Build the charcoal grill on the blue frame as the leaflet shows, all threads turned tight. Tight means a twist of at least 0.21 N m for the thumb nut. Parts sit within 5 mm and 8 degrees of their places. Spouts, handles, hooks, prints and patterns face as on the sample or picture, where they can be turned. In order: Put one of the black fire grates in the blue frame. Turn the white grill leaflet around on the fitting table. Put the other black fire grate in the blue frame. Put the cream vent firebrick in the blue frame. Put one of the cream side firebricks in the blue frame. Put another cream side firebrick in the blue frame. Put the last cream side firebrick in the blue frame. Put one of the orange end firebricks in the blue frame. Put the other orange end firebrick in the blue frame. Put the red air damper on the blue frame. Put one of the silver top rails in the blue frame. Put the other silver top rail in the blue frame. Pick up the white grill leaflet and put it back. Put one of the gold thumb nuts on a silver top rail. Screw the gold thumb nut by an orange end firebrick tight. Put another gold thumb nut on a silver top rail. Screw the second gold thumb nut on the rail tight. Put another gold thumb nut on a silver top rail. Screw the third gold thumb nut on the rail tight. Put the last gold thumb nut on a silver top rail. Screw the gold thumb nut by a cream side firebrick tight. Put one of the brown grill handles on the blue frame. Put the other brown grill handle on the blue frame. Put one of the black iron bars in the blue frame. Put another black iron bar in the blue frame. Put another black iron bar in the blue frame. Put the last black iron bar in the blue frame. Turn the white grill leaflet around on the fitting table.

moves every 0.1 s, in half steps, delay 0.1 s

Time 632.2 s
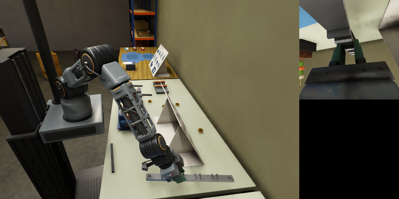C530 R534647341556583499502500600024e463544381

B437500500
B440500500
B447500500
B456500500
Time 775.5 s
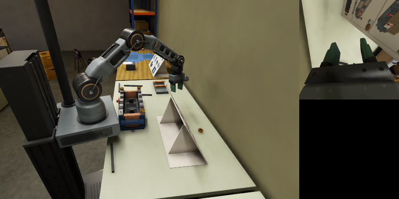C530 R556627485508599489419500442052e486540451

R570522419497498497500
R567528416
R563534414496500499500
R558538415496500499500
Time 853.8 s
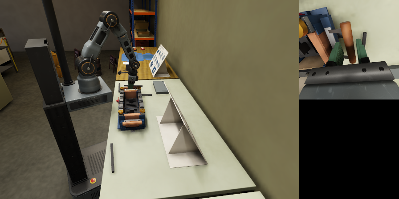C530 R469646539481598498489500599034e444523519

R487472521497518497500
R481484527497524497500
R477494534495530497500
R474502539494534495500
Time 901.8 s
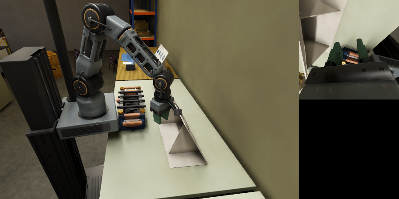C530 R520617393499600500428500431038e457514418

hold
hold
B500500500
E510500
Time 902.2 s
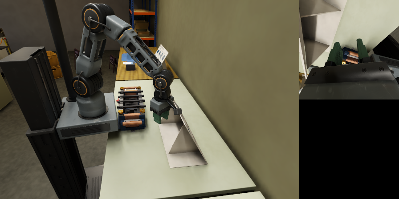C530 R520617393500600500428500431038e457514418

E536500
E569500
E599500
E614500
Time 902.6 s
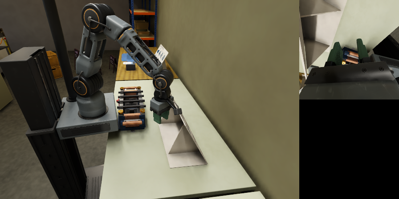C530 R520617393500600500428500431038e457514418

E609500
E584500
hold
hold
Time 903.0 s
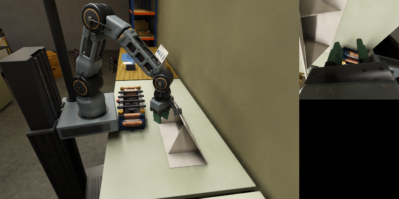C530 R520617393500600500428500431038e457514418

hold
hold
hold
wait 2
R502486502
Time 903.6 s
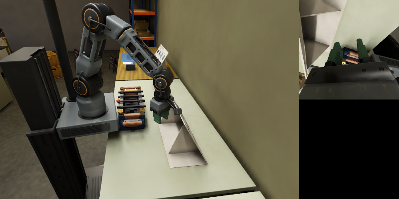C530 R520617393500600500428500431038e457514418

R503472506500502500500
R508454517500510500500
R517446528500518500500
R528448543500526500500
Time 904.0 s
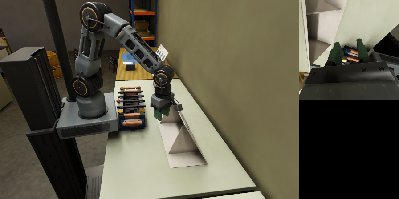C530 R521611395500600500426500433038e455513420

R535460554500532500500
R537472560500534500500
R539480560500534500500
R539486560500536500500
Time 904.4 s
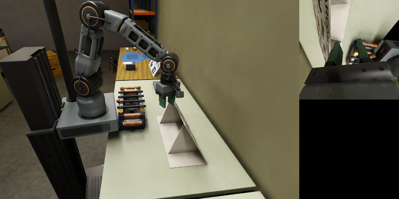C530 R527602405500600499413499451038e454512423

R537492560500536500500
R533498555502532500500
R530502547502528500500
R525506536500522500500
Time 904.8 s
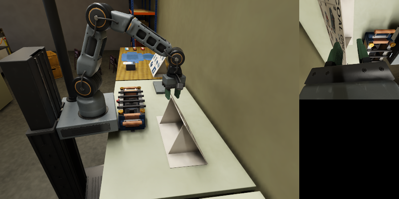C530 R535600418499600499403499475038e458514426

R518510526500516500500
R510512517500510498500
R505514511500506498500
R502510504
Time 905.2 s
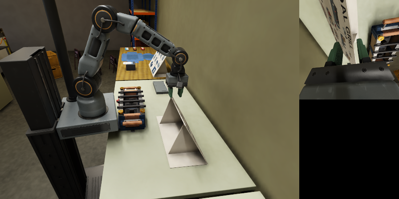C530 R539602424500600499401500487038e462515428

hold
hold
hold
R500510500
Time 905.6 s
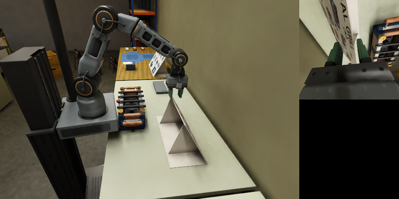C530 R540603425500600499401500488038e463515428

R500522500502500502500
R498536500
R498542498
R498542500
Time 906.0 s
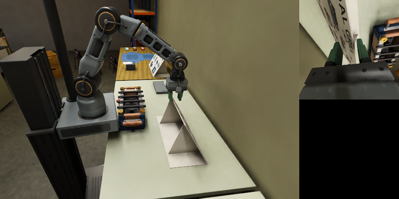C530 R539609425499600500401499488038e465516428

R500536500
R500528500
R500520500
R500510500
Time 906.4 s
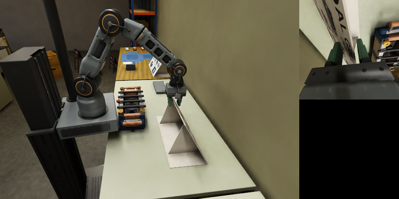C530 R539616425499600500401499488038e468518427

R500504500
hold
R500500500500500500462
hold
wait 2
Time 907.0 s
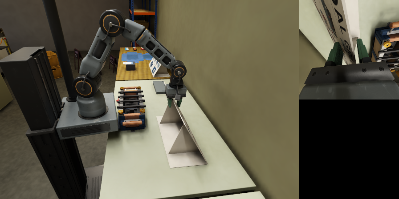C530 R539617425499600500401499488037e469519427

hold
hold
hold
hold
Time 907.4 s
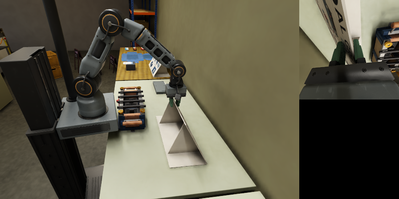C530 R540616425502600500401502488023e468518427

hold
hold
R506502501497502510500
R520496502497502514500
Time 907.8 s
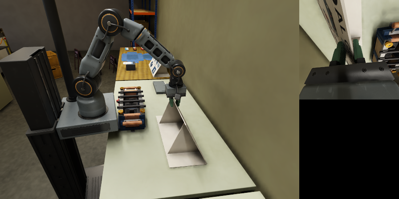C530 R540616425503600500401503488022e468518427

R538490504
R552486505
R558486505
R560490506
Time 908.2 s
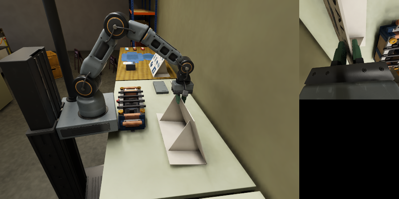C530 R549612426500600499401500489017e473521428

R560494506
R560496506
R562500506
R562504506
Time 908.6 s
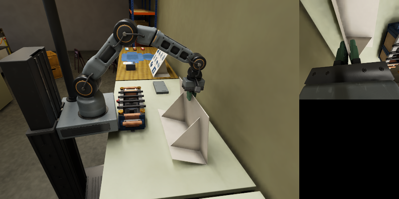C530 R562608427500600499401500489009e481527428

R554506505
R542506504
R528490505
R514472501
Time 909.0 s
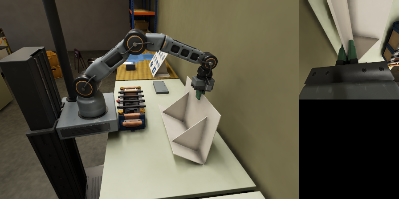C530 R573608428496600499401496489003e491537429

R502448500500498498500
R498432500500496500500
R496416500500488500500
R490406497500478500500
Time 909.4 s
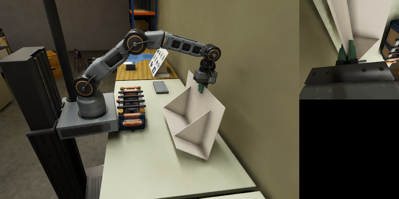C530 R573597428496600499401496487003e490537429

R482416496500470500500
R480436496502464500500
R480456496502462500500
R478466496502462500500
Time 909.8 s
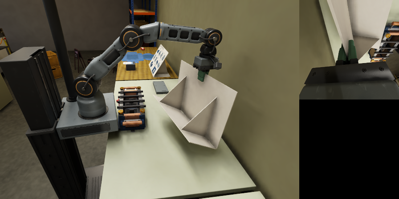C530 R570581428497600499407497464003e487533429

R476474496500462500500
R476480496500462502500
R476486496500462502500
R476488496502462502500
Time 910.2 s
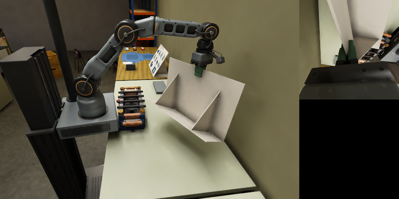C530 R566576427497600498419497441003e482528428

R476488496502462500500
R476492496502464502500
R476496496500464502500
R476496496500462502500
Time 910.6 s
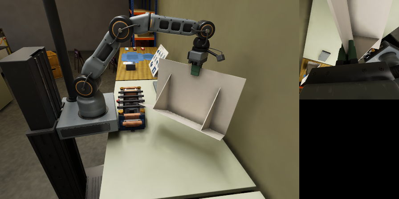C530 R560574426496600499442497419003e477524428

R476498496500462500500
R476498496502462500500
R476500494502462502500
R476502494500462502500
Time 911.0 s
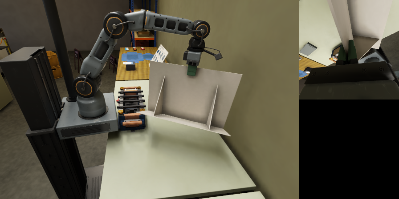C530 R555574425497600499468498405003e472521428

R476502496500462502500
R476504496500462502500
R476504496500462500500
R476506496500462500500
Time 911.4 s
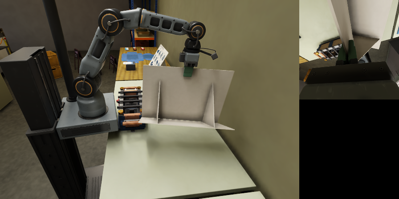C530 R551575424496600498497498400003e468518428

R476504496502462502500
R476506494502462502500
R476508494500464500500
R476508496500462500500
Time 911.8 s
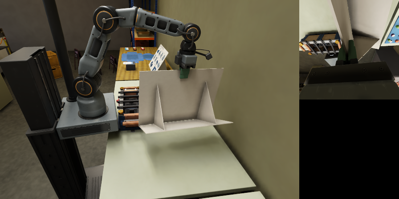C530 R546577423496600499525500403003e463516427

R476506496500462502500
R476508496500462502500
R476508496500462500500
R476508496500462500500
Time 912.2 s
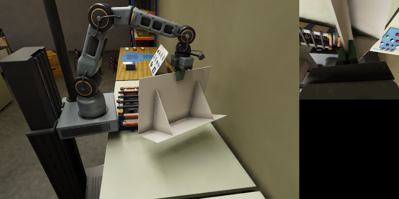C530 R541579422496600499552501415003e459514427

R476508496500462500500
R476510494500462500500
R476510494500462502500
R476512496500462502500
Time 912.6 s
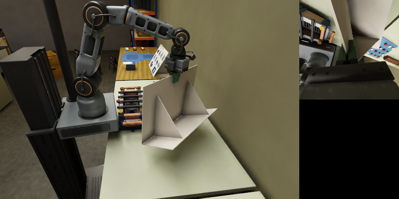C530 R536581421497600498575501433003e454512427

R476514496500462500500
R474514496502462500500
R476514496502464500500
R478516496500464500500
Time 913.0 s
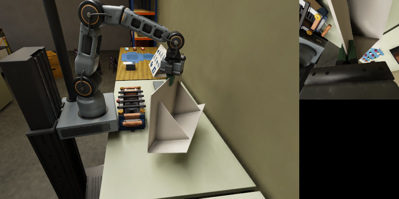C530 R530585420496600499591503458003e450511427

R476520496500462500500
R474522496500462500500
R476526494500462500500
R476528494500464500500
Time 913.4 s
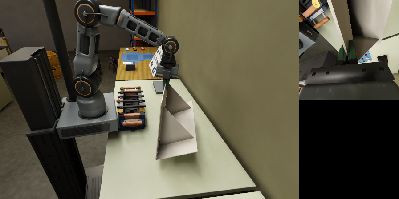C530 R525589419497600498599503485003e447510427

R480532496500468500500
R482536496500474500500
R488540497500482502500
R492540499500490502500
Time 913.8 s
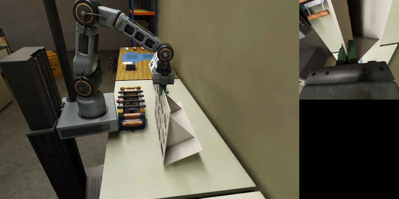C530 R521597418497600498600503508003e446510427

R496536500500496500500
R498532500
R498524500
R498516500
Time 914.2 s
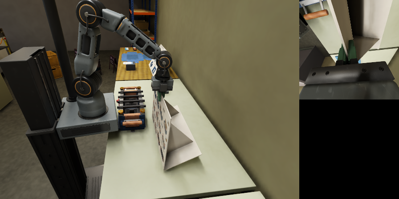C530 R520605418496600498599504511003e449511427

R500508500
hold
hold
hold
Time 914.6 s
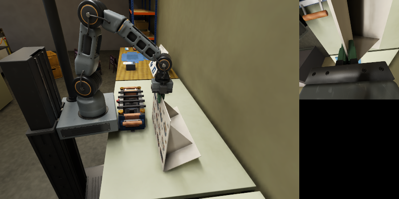C530 R520607418496600498599504511003e450511427

R500498500502498498535
hold
R500498500500500500500
hold
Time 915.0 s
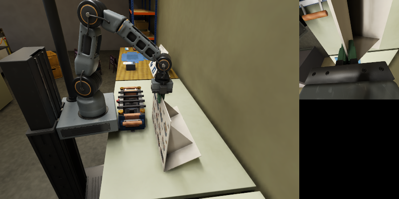C530 R520607418497600499599503511003e450511426

hold
hold
hold
hold
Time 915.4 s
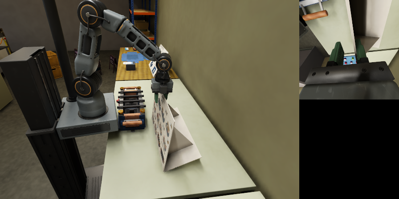C530 R520607418497600499599504511036e450511427

R502500500
R514502501502498496500
R530502503503498492500
R546506504
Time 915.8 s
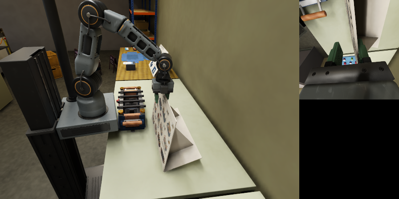C530 R522607418498600500599502512038e451511426

R558508507
R564512508
R564516508
R562518508
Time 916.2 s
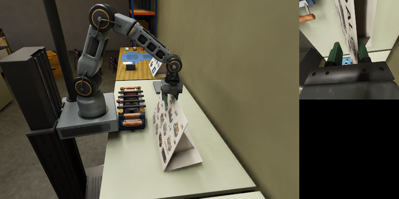C530 R535609420500600500599500512038e460514426

R560520508
R558522507
R554524507
R544520506
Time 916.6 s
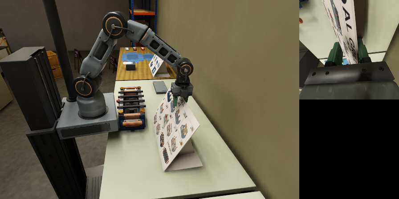C530 R547614422500600500599500512038e472520426

R532516503
R524508502
R520506502
R512502501
